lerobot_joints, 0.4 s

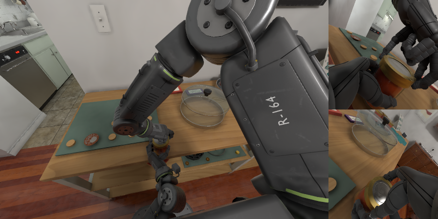R joints 132 -9 -132 112 123 -75 172, 373 -43 858, 0 -1 -100, 11 -99 1, 69, tips 8 1 105, 20 82 106, 5 81 105, -8 36 47, -18 35 42. L joints -14 -1 -60 120 -80 -72 140, 369 -44 810, 84 -45 -29, -48 -88 0, 63, tips 12 -2 104, 17 -77 105, 2 -78 105, -11 -78 103, -23 -73 92. Torso joints 604. Base. Head -11 45. Camera 132 -15 1276, 69 -13 -71, -19 -98 0
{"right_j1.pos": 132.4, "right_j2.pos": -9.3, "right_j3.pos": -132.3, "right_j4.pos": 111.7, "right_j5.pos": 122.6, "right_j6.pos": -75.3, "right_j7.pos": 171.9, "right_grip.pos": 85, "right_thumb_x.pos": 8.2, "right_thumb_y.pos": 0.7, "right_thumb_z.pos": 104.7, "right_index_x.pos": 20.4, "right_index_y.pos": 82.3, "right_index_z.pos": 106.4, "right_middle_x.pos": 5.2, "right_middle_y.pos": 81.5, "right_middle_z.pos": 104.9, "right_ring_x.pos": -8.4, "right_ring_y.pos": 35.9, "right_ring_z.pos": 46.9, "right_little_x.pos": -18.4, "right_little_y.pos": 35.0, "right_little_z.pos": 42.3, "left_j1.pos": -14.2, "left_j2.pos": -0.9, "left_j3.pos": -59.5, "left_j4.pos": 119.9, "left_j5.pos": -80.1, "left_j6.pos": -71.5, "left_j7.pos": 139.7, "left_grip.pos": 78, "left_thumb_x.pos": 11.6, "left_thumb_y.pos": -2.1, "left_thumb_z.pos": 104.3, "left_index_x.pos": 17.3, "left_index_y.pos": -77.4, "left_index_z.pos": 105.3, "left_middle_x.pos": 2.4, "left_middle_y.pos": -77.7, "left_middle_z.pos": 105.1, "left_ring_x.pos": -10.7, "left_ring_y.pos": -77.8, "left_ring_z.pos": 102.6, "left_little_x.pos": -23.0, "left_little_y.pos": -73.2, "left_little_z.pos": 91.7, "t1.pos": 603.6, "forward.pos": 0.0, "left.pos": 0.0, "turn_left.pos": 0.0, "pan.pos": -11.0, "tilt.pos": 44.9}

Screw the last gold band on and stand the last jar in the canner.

{"right_j1.pos": 132.1, "right_j2.pos": -9.3, "right_j3.pos": -132.6, "right_j4.pos": 111.3, "right_j5.pos": 123.1, "right_j6.pos": -75.2, "right_j7.pos": 172.4, "right_grip.pos": 66, "right_thumb_x.pos": 23.1, "right_thumb_y.pos": 36.6, "right_thumb_z.pos": 100.9, "right_index_x.pos": 17.3, "right_index_y.pos": 67.2, "right_index_z.pos": 108.5, "right_middle_x.pos": 3.5, "right_middle_y.pos": 61.7, "right_middle_z.pos": 102.9, "right_ring_x.pos": -8.6, "right_ring_y.pos": 35.6, "right_ring_z.pos": 46.9, "right_little_x.pos": -18.1, "right_little_y.pos": 35.0, "right_little_z.pos": 42.2, "left_j1.pos": -14.3, "left_j2.pos": -1.6, "left_j3.pos": -59.6, "left_j4.pos": 119.3, "left_j5.pos": -80.9, "left_j6.pos": -72.2, "left_j7.pos": 140.0, "left_grip.pos": 84, "left_thumb_x.pos": 11.2, "left_thumb_y.pos": 1.1, "left_thumb_z.pos": 104.1, "left_index_x.pos": 17.5, "left_index_y.pos": -79.9, "left_index_z.pos": 105.4, "left_middle_x.pos": 2.5, "left_middle_y.pos": -80.3, "left_middle_z.pos": 105.3, "left_ring_x.pos": -10.7, "left_ring_y.pos": -80.2, "left_ring_z.pos": 102.5, "left_little_x.pos": -23.1, "left_little_y.pos": -75.8, "left_little_z.pos": 91.7, "t1.pos": 603.5, "forward.pos": 0.0, "left.pos": 0.1, "turn_left.pos": 0.0, "pan.pos": -11.0, "tilt.pos": 44.9}
